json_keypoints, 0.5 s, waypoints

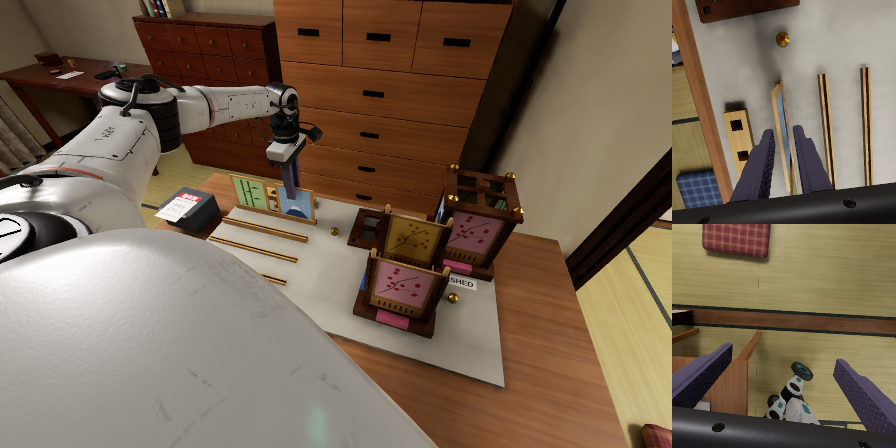R 400 -570 501, 0 0 -100, -91 -41 0, 128. L 473 601 128, 0 0 -100, -88 -48 0, 24. Base. Head 46 45. Camera 126 59 622, 49 52 -70, 73 -69 0
{"right": {"points": [400.3, -569.9, 621.0, 467.9, -540.0, 501.0, 332.8, -600.3, 501.0]}, "left": {"points": [473.2, 600.9, 247.7, 454.0, 590.4, 127.6, 492.7, 611.5, 127.7]}, "base": [0.0, 0.0, 0.000], "head": [0.811, 0.780]}

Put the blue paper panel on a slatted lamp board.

{"right": {"points": [400.4, -570.0, 621.1, 467.9, -539.8, 501.1, 333.1, -600.9, 501.1]}, "left": {"points": [472.8, 600.0, 231.5, 463.9, 596.4, 111.5, 481.8, 605.6, 111.6]}, "base": [-0.3, 0.0, 0.000], "head": [0.808, 0.780]}
